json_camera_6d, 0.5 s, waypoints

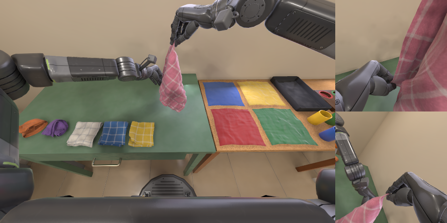R 26 -239 399, -41 29 87, -71 -70 -10, 0, tips 14 43 125, 21 53 126, 4 50 125, -12 47 122, -28 49 109. L -22 -153 605, 56 47 68, -7 85 -53, 0, tips 15 -41 125, 23 -50 126, 5 -48 125, -12 -47 122, -28 -49 110. Base. Head 0 52. Camera 1416, 0 -60 -80
{"right": {"position": [0.026, -0.239, 0.399], "rotation": [-0.578, 0.653, -0.489, -0.707, -0.700, -0.100], "gripper": 0.000, "thumb": [0.014, 0.043, 0.125], "index": [0.021, 0.053, 0.126], "middle": [0.004, 0.050, 0.125], "ring": [-0.012, 0.047, 0.122], "little": [-0.028, 0.049, 0.109]}, "left": {"position": [-0.022, -0.153, 0.605], "rotation": [0.824, -0.247, -0.510, -0.073, 0.846, -0.528], "gripper": 0.000, "thumb": [0.015, -0.041, 0.125], "index": [0.023, -0.050, 0.126], "middle": [0.005, -0.048, 0.125], "ring": [-0.012, -0.047, 0.122], "little": [-0.028, -0.049, 0.110]}, "base": [0.000, 0.000, 0.000], "head": [-0.001, 0.907]}

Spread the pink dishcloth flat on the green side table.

{"right": {"position": [0.036, -0.238, 0.391], "rotation": [-0.556, 0.666, -0.497, -0.715, -0.688, -0.122], "gripper": 0.000, "thumb": [0.019, 0.074, 0.110], "index": [0.019, 0.033, 0.118], "middle": [0.005, 0.042, 0.121], "ring": [-0.012, 0.048, 0.122], "little": [-0.028, 0.050, 0.109]}, "left": {"position": [-0.026, -0.152, 0.592], "rotation": [0.823, -0.241, -0.514, -0.082, 0.846, -0.527], "gripper": 0.000, "thumb": [0.019, -0.073, 0.109], "index": [0.019, -0.032, 0.117], "middle": [0.005, -0.040, 0.121], "ring": [-0.012, -0.048, 0.122], "little": [-0.028, -0.050, 0.110]}, "base": [0.000, 0.000, 0.000], "head": [-0.001, 0.907]}
